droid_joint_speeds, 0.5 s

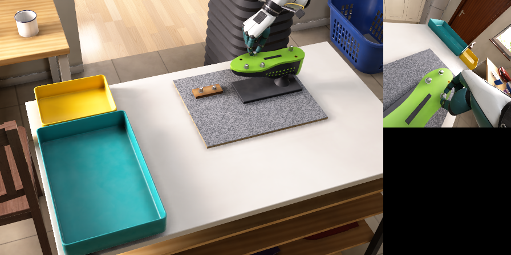R joints 36 4 77 -35 -104 70, 531 -360 1012, 0 0 -100, 12 -99 0, 6, tips 15 32 124, 16 61 125, 7 46 63, -10 41 57, -22 41 52. Torso joints 442. Base. Camera 1707 -1240 2097, -62 34 -71, 45 89 4

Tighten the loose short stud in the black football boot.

[-0.37, 0.41, 0.67, 1.18, 0.46, -1.47, 0.89, 0.000, -0.004, 0.000, -0.002, 0.005, 0.000, 0.000, -0.006, 0.015, 0.000, 0.000, 0.014, 0.001, -0.001, 0.006, 0.000, 0.000, 0.000, 0.000]
